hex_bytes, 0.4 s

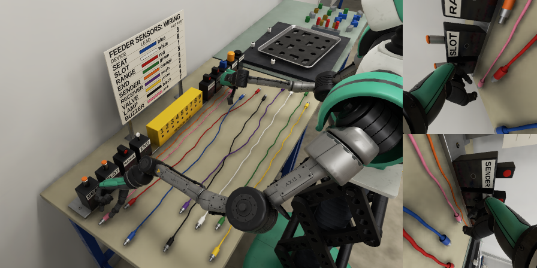R 143 796 1182, 38 71 59, -83 -1 55, 13, tips 15 27 125, 15 67 125, 6 43 74, -10 40 66, -22 39 59. L -300 795 497, -37 72 -59, 84 -1 -54, 13, tips 15 -27 125, 15 -66 126, 6 -44 75, -10 -40 66, -21 -39 60. Base. Camera 840, 0 69 73, 100 1 0

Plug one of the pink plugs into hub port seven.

805805805800800800DD580080080080080080080080080080080080080080080083A8008348017E97FBDD2800800800800800800800800800800800800800800800800800800
